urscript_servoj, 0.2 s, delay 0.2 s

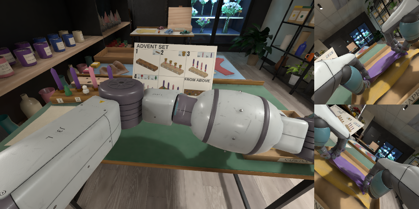R joints 92 100 -70 119 59 -21 31, 656 -534 41, 34 1 -94, 92 18 34, 0, tips 21 53 151, 29 68 154, 6 65 152. L joints 118 -7 -93 100 26 -98 92, 651 -352 39, 33 0 -94, -93 17 -33, 0, tips 22 -52 151, 30 -70 154, 7 -67 152. Torso joints 282. Base. Head 4 37. Camera 264 6 445, 80 6 -60, 7 -100 0
servoj([1.5979, 1.7463, -1.2230, 2.0700, 1.0303, -0.3656, 0.5353]) # right
rq_move(255) # right
set_thumb([0.021, 0.053, 0.151]) # right
set_index([0.029, 0.068, 0.154]) # right
set_middle([0.006, 0.065, 0.152]) # right
servoj([2.0596, -0.1149, -1.6212, 1.7406, 0.4533, -1.7044, 1.5992]) # left
rq_move(255) # left
set_thumb([0.022, -0.052, 0.151]) # left
set_index([0.030, -0.070, 0.154]) # left
set_middle([0.007, -0.067, 0.152]) # left
set_torso([0.282])
set_base([0.000, 0.000, 0.0000])
set_head([0.0692, 0.6465])

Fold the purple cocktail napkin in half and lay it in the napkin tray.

servoj([1.5958, 1.7563, -1.2223, 2.0773, 1.0328, -0.3624, 0.5359]) # right
rq_move(251) # right
set_thumb([0.021, 0.044, 0.153]) # right
set_index([0.030, 0.072, 0.154]) # right
set_middle([0.006, 0.073, 0.154]) # right
servoj([2.0593, -0.1177, -1.6191, 1.7474, 0.4536, -1.7138, 1.6008]) # left
rq_move(249) # left
set_thumb([0.022, -0.044, 0.153]) # left
set_index([0.030, -0.073, 0.154]) # left
set_middle([0.006, -0.073, 0.154]) # left
set_base([0.000, 0.000, 0.0002])
set_head([0.0702, 0.6462])
